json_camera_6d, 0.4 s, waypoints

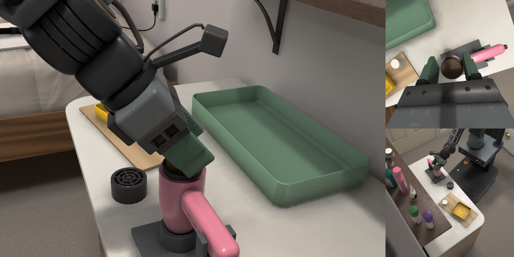R -3 21 447, 60 63 49, 18 49 -85, 52. Camera 403, 5 -87 -49
{"arm": {"position": [-0.003, 0.021, 0.447], "rotation": [0.781, -0.598, -0.177, 0.183, 0.491, -0.852], "gripper": 0.052}}

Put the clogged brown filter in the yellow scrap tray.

{"arm": {"position": [-0.003, 0.023, 0.447], "rotation": [0.782, -0.597, -0.175, 0.187, 0.494, -0.849], "gripper": 0.038}}
